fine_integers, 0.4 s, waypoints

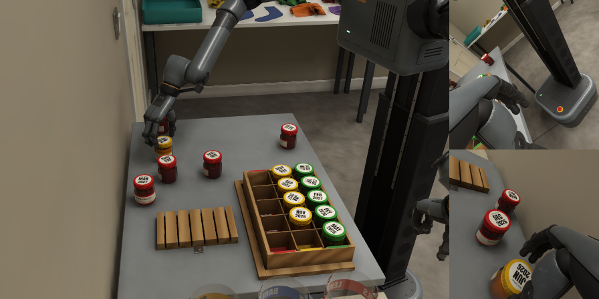R 627 -280 83, 0 0 -100, 89 46 0, 63, tips 16 7 124, 27 86 125, 6 87 125, -13 40 66. L 262 441 128, 0 0 -100, 30 95 0, 60, tips 16 -8 124, 27 -85 125, 6 -85 125, -13 -40 67. Camera 956 889 793, -36 -77 -53, -91 42 0
62715,-28016,8324,-16225,-26844,-30,6297,1629,703,12372,2716,8641,12495,560,8659,12483,-1313,4043,6632,26159,44054,12843,4718,31025,-6,5987,1631,-841,12364,2698,-8457,12522,560,-8499,12477,-1312,-4035,6665

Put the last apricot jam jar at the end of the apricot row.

62719,-28112,7531,-16252,-26840,20,3331,1690,1598,12378,2625,7607,12499,560,7519,12444,-1329,4020,6621,26139,44068,12841,4721,31026,-4,6017,1640,-828,12363,2659,-8481,12520,560,-8519,12480,-1318,-4035,6675
